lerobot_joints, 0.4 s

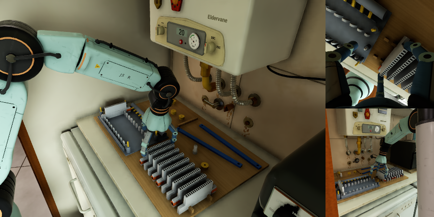R joints 10 7 99 18 65 73, 448 -13 72, 1 25 -97, -3 -97 -25, 115, tips 0 -63 147, 56 36 146, -57 36 146. Torso joints 105. Base. Camera 118 -526 580, 50 69 -53, 82 -58 1
{"j1.pos": 10.0, "j2.pos": 7.5, "j3.pos": 98.8, "j4.pos": 18.1, "j5.pos": 64.8, "j6.pos": 73.4, "grip.pos": 81, "thumb_x.pos": 0.0, "thumb_y.pos": -62.8, "thumb_z.pos": 146.7, "index_x.pos": 56.3, "index_y.pos": 36.3, "index_z.pos": 145.7, "middle_x.pos": -56.9, "middle_y.pos": 36.1, "middle_z.pos": 145.7, "t1.pos": 105.4, "forward.pos": 0.0, "left.pos": 0.0, "turn_left.pos": 0.0}

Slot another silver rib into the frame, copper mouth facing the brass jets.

{"j1.pos": 10.1, "j2.pos": 6.0, "j3.pos": 96.3, "j4.pos": 17.6, "j5.pos": 68.6, "j6.pos": 74.6, "grip.pos": 70, "thumb_x.pos": 0.0, "thumb_y.pos": -62.5, "thumb_z.pos": 146.0, "index_x.pos": 51.1, "index_y.pos": 32.8, "index_z.pos": 146.7, "middle_x.pos": -52.0, "middle_y.pos": 32.1, "middle_z.pos": 147.0, "t1.pos": 105.4, "forward.pos": -0.1, "left.pos": -0.1, "turn_left.pos": 0.0}
